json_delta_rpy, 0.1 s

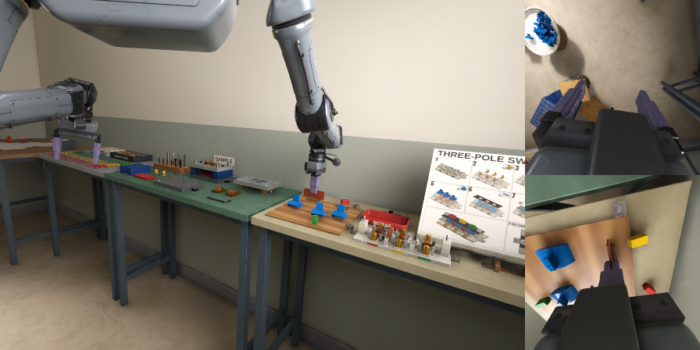R 510 -468 50, 0 0 -100, 82 -57 0, 2. L 314 358 177, 10 20 -97, 38 -91 -15, 94. Base. Camera -573 -210 334, 98 -4 -21, -3 -100 5

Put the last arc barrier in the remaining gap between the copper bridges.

{"right": {"position": {"x": -8.5, "y": -4.5, "z": 14.8}, "rotation": {"roll": 0.0, "pitch": 0.0, "yaw": -2.5}, "grip": 0.00}}
